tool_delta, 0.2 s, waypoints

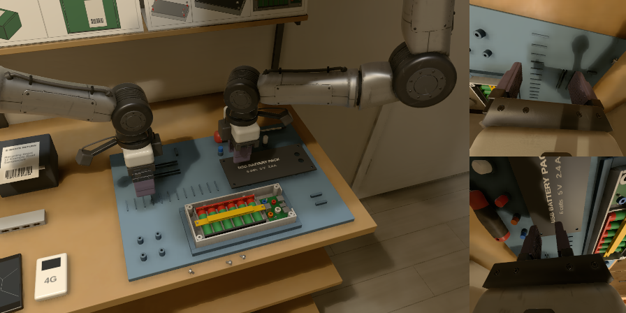R 37 617 656, 0 100 0, 32 0 -95, 27. L -172 608 567, 0 100 0, -32 0 95, 82. Base. Camera 688, 3 69 72, 100 -4 0

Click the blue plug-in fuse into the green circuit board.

R492459505500500500500 L500500500 B500500500
